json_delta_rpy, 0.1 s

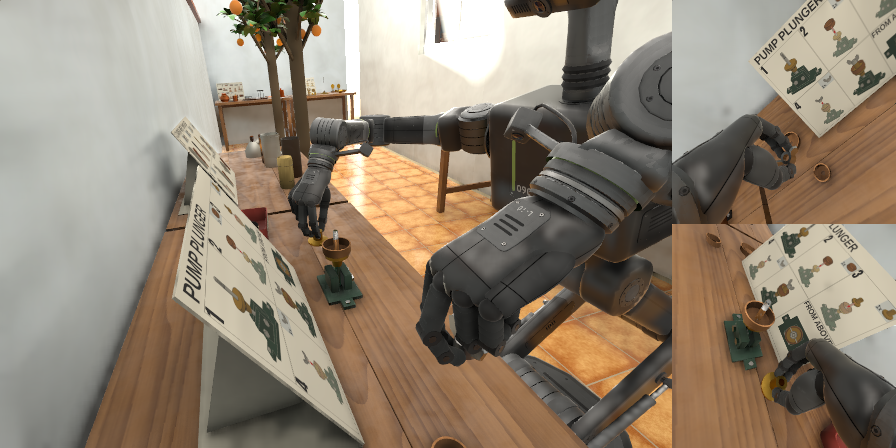R 493 -236 82, 0 0 -100, 76 65 0, 14, tips 15 31 124, 24 59 126, 6 60 125, -10 40 60, -21 39 55. L 500 251 188, 0 -1 -100, -98 17 0, 15, tips 15 -30 125, 23 -60 125, 6 -60 125, -10 -43 56, -22 -42 51. Base. Camera 678 429 416, -30 -86 -42, -93 35 -5

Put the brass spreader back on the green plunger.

{"right": {"position": {"x": -0.3, "y": 1.8, "z": 21.0}, "grip": 0.00, "thumb": {"thumb_x": 0.9, "thumb_y": 2.7, "thumb_z": -1.0}, "ring": {"ring_x": 0.0, "ring_y": 0.9, "ring_z": -1.6}}, "left": {"grip": 0.00}}
